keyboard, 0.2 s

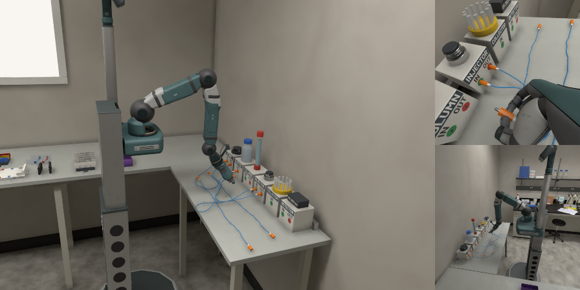R 113 793 1693, 36 63 69, 38 57 -73, 1, tips 20 36 105, 19 57 107, 6 45 63. Camera 897, 1 34 94, 100 -4 0

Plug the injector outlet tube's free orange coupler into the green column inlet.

> d6 f17 w41 i1 j3 x1
